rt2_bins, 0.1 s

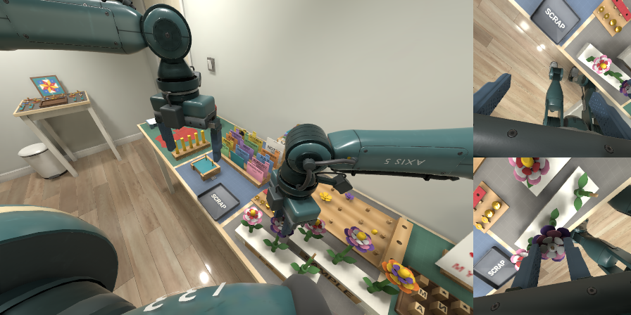R 334 -5 203, 0 0 -100, -86 -52 0, 32. L 353 222 341, 0 0 -100, 0 -100 0, 110. Base. Camera 110 29 550, 74 27 -62, 34 -94 0

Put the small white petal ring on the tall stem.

0 128 128 128 128 128 128 183 128 128 128 128 128 128 0 128 128 128
